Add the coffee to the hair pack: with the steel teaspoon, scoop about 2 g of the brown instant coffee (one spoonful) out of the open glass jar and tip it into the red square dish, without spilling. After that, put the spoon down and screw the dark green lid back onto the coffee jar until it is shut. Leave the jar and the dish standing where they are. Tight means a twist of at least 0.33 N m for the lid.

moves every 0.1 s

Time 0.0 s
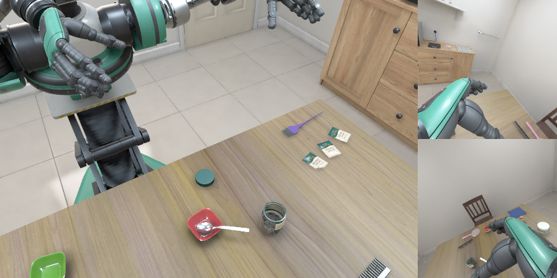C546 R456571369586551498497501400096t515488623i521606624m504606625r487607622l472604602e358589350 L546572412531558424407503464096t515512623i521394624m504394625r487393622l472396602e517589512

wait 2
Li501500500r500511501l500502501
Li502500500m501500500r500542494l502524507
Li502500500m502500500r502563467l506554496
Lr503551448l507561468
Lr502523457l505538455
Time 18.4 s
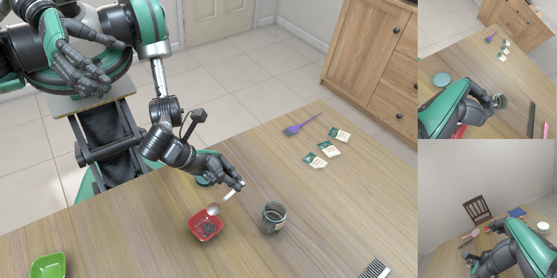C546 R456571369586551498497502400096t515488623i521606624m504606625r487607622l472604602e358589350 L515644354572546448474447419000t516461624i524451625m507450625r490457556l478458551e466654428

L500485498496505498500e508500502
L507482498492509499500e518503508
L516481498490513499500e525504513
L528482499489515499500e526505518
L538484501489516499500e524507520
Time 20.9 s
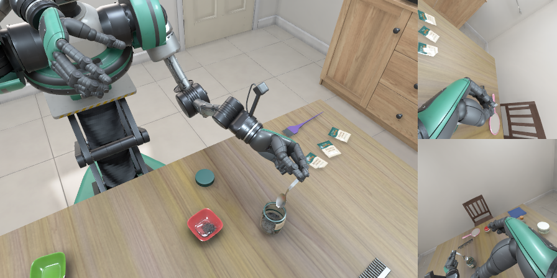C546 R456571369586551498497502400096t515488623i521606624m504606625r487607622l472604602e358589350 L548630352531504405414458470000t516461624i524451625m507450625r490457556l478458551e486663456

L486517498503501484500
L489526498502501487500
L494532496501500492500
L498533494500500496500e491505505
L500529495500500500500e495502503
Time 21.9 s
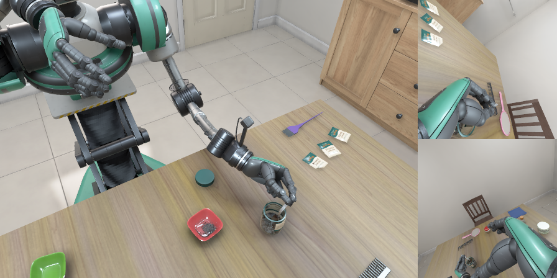C546 R456571369586551498497502400096t515488623i521606624m504606625r487607622l472604602e358589350 L546650349530503405412463471000t516461624i524451625m507450625r490457556l478458551e480667461

L505506503497500519500e504498496
L503505505497500519500e504498498
L502503505498500516500e504498498
L504499504498500513500
L507494504498500513500
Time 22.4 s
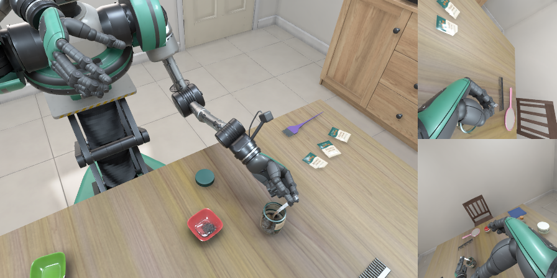C546 R456571369586551498497502400096t515488623i521606624m504606625r487607622l472604602e358589350 L549653351529508405429435473000t516461624i524451625m507450625r490457556l478458551e482666459

L511491504498500514500
L513492504497500516500
L514494504497500518500
L515497504497500519500
L515499503497500519500e512489490
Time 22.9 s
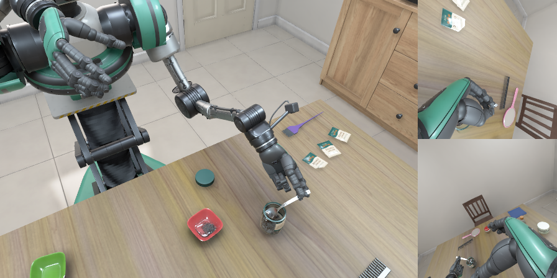C546 R456571369586551498497502400096t515488623i521606624m504606625r487607622l472604602e358589350 L555650353526511404450416477000t516461624i524451625m507450625r490457556l478458551e486663454

L516502503497500519500
L516502503497500518500
L513505503497500518500
L510507502497500519500
L508509502497500519500
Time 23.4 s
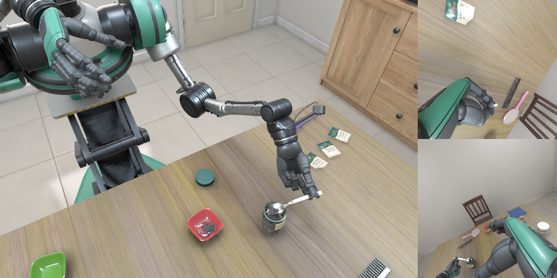C546 R456571369586551498497502400096t515488623i521606624m504606625r487607622l472604602e358589350 L562652354522514403480404482000t516461624i524451625m507450625r490457556l478458551e491657449

L507509502497500519500
L505508501497499519500
L504507501497499519500
L503505501497500515500
L503502501498500511500
